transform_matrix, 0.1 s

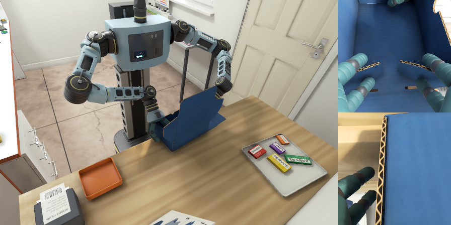R 465 -101 817, 70 0 -72, 0 100 0, 49, tips 18 -33 131, 19 32 132, -19 33 131, -19 -33 131. L 445 113 839, 0 -72 -70, -100 0 0, 70, tips 19 43 131, 19 -43 131, -19 -36 131, -19 38 130. Base. Camera 981 -432 1513, -62 43 -66, 53 85 5
right matrix: -0.717 0.004 0.697 0.465 0.003 1.000 -0.003 -0.101 -0.697 0.000 -0.717 0.817; gripper: 0.049; thumb: 0.018 -0.033 0.131; index: 0.019 0.032 0.132; middle: -0.019 0.033 0.131; ring: -0.019 -0.033 0.131
left matrix: 0.005 -1.000 0.001 0.445 -0.697 -0.004 -0.717 0.113 0.717 0.003 -0.697 0.839; gripper: 0.070; thumb: 0.019 0.043 0.131; index: 0.019 -0.043 0.131; middle: -0.019 -0.036 0.131; ring: -0.019 0.038 0.130
base: 0.000 0.000 0.000

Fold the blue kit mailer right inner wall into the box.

right matrix: -0.705 -0.031 0.708 0.475 -0.022 1.000 0.022 -0.100 -0.709 0.000 -0.706 0.832; gripper: 0.048
left matrix: 0.006 -1.000 0.002 0.445 -0.694 -0.005 -0.720 0.113 0.720 0.003 -0.694 0.837; gripper: 0.068; index: 0.019 -0.042 0.131; middle: -0.019 -0.042 0.131; ring: -0.019 0.042 0.131
